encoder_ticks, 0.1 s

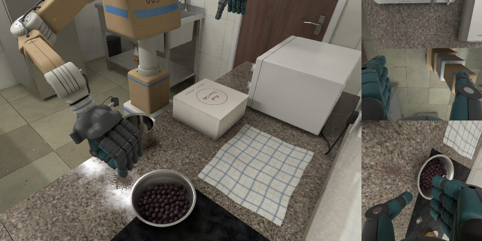R joints 2 63 80 -104 61 150, 510 -595 154, 47 14 -87, 83 27 49, 45, tips 0 -36 180, 43 34 183, 14 34 183, -14 34 183, -43 34 183. L joints 14 99 142 -74 91 -34, 281 336 385, 0 0 -100, 0 -100 0, 156, tips 0 97 180, 43 -93 183, 14 -93 183, -14 -93 183, -43 -93 183. Torso joints 693. Camera 936 -856 671, -49 62 -61, 77 64 3
2074,2761,2957,868,2740,3754,45,0,-36,180,43,34,183,14,34,183,-14,34,183,-43,34,183,2204,3170,3669,1203,3083,1657,156,0,97,180,43,-93,183,14,-93,183,-14,-93,183,-43,-93,183,693

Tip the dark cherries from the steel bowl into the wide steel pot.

2074,2761,2957,869,2741,3753,48,0,-38,180,43,35,183,14,35,183,-14,35,183,-43,35,183,2204,3168,3668,1203,3084,1657,156,0,97,180,43,-93,183,14,-93,183,-14,-93,183,-43,-93,183,693
